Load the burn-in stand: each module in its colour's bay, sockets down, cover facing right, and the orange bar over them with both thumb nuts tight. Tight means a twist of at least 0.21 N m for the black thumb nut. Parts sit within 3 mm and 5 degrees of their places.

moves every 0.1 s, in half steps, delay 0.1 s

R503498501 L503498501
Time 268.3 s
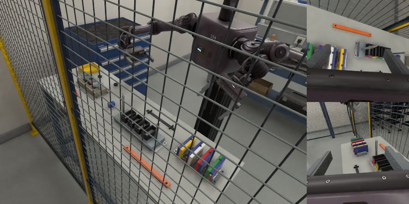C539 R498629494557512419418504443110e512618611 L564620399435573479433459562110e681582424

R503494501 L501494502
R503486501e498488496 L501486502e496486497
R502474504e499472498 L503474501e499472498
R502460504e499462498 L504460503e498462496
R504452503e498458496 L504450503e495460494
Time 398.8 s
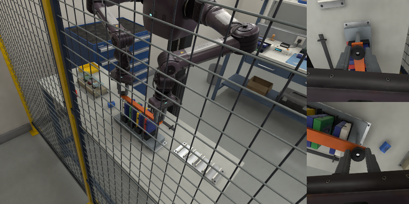C539 R474659462500600500409500540028e436563520 L521659418500600500413500451028e587560430

R503498505500608500500e506500495 L501496506500608500500
R503498505498606501500e506504495 L502496508500608500500
R503498505498606501500e506502495 L502496508500606500500
R503498505500606500500e505506497 L502496508500606500500
R503498505499606498500e504502496 L502496508500608500500
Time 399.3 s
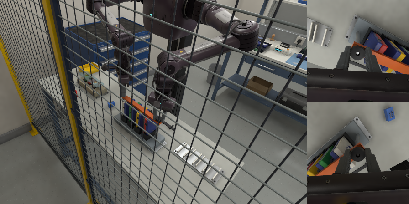C539 R474659463499600500488500599028e436563520 L520659418500600500413500548028e587558429

R504498503497606499500e504498496 L504496507500608500500
R504498503498606501500e506502495 L504496507500606500500
R504496503498608501500e504498498 L504496507500606500500
R502496504498608501500e504504496 L503496505500608500500
R502496504498606501500e504502496 L504496504500608500500
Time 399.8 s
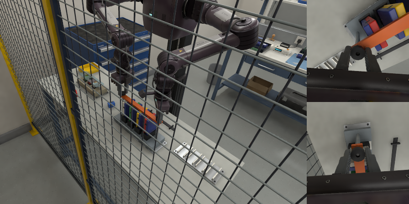C539 R474659463500600501571500570028e436563520 L520659418500600500486500599028e586555429

R502496504498606501500e504502496 L504496504500606500500
R502496504498606501500e502498499 L504496504498606501500
R502496504498582501500 L504496503498582501500
R502496504498540501500 L504496503497538499500
hold
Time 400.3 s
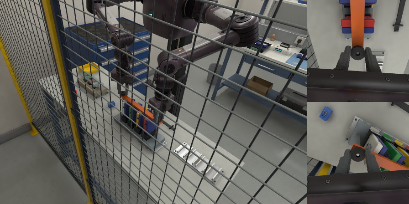C539 R474659463500600500596500473028e436564520 L520659418500600501579500561028e585553429

L504496503500500500500
L504496503500500500500
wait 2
R502496504500500500515 L504496503500498500514
R502496504500500500508 L504496503500498500508
hold
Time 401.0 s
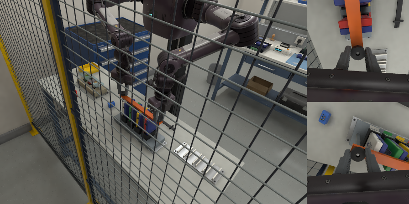C539 R474659463500600500595500469028e436565520 L520659418500600500582500558028e584553429

hold
hold
hold
hold
hold
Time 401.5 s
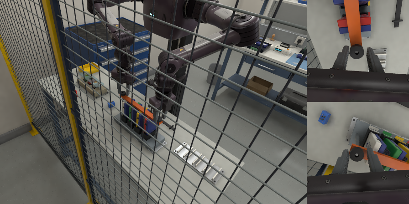C539 R475659463500600500595500469036e436564520 L521659418500600500581500558036e585553429

R499500503500476500500 L499498503500476500500
R499498503498432501500e508476489 L500496504500432500500
R502498504498402501500 L502498504500404500500
R502498504500394500500 L502498504499396498500
R500498504500394500500e512468487 L501498502499394498500
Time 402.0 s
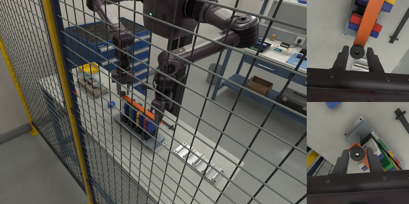C539 R475659463500600500597500523036e437560519 L521659418500600500540500592036e585554429

R499498503500394500500 L499498503500392500500
R499498503500394500500 L500498504498392501500
R500498504500394500500e519466488 L500498504500394500500
R500498504500394500500 L499498503500394500500e499506498
R499498503500394500500 L502498504500394500500
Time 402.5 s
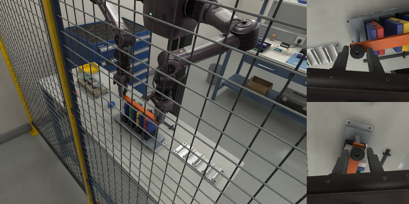C539 R474659463500600500531500595036e440551517 L520659418500600500442500582036e586557429

R499496503500394500500 L499496503500394500500
R499496503500394500500e509488496 L502498504500394500500
R500498504500394500500e503504496 L499498503500392500500
R500500504500394500500e501508497 L500498504500392500500
R499500503498394501500e503508496 L499498503500394500500
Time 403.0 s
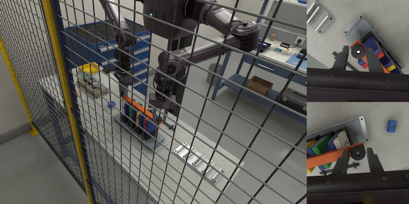C539 R474659463500600501435499576036e443546516 L520659418499600500400499493036e587559429

R499500503500392500500e500502500 L501500502500394500500
R500498504500392500500e504500498 L502498504500394500500
R502498504500394500500e502500499 L500498504500394500500
R501496502500394500500e501506497 L499498503500394500500
R500498504500394500500e504506496 L499498503502394499500
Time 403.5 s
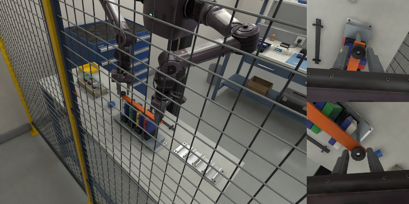C539 R474659463499600500401499484036e443546516 L521659418499600500454500411036e588561430

R497500504500394500500e505500497 L500498504500392500500
R500500504500392500500e504502498 L500498504500392500500
R502498504500392500500e500502500 L502498504500394500500
R501498502500394500500e504504496 L499498503500394500500
R499498503500394500500e505498497 L499498503500394500500
